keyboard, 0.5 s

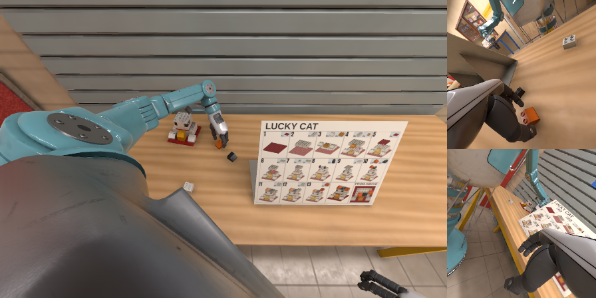R 354 505 -46, -10 98 14, -57 -17 81, 60, tips 15 10 125, 21 84 126, 4 85 125. L -18 554 475, 0 100 0, -63 0 78, 29, tips 15 -16 124, 15 -77 126, 6 -44 74. Base. Head 45 52. Camera 585, 0 79 61, 100 0 0

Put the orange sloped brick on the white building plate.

L> f6 x10 thumb 0 -9 0 index 0 10 -1
